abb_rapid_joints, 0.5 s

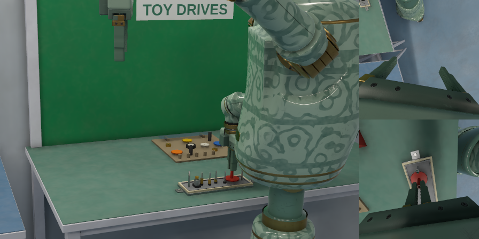R joints -48 23 8 131 51 -97 19, 110 -331 864, 0 0 -100, -35 94 0, 8. L joints 135 42 -115 94 159 -115 84, 444 242 1336, 0 0 -100, 0 100 0, 110. Torso joints 468. Base. Camera 367 1529 1550, -4 -96 -27, -100 3 3
T_ROB_R: MoveAbsJ [-48.3,23.5,7.6,131.5,50.5,-96.8,19.2], vmax, fine, tool0;
T_ROB_R: g_MoveTo 8.3;
T_ROB_L: MoveAbsJ [135.5,41.7,-115.4,93.6,159.4,-115.0,84.0], vmax, fine, tool0;
T_ROB_L: g_MoveTo 110.0;
Set_torso [467.7];
Set_base [0.0,0.0,0.0];

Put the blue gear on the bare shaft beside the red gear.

T_ROB_R: MoveAbsJ [-48.8,23.1,8.5,133.3,51.6,-98.8,19.9], vmax, fine, tool0;
T_ROB_R: g_MoveTo 19.3;
T_ROB_L: MoveAbsJ [135.4,41.8,-115.4,93.7,159.2,-114.9,84.0], vmax, fine, tool0;
Set_base [0.0,0.1,0.0];
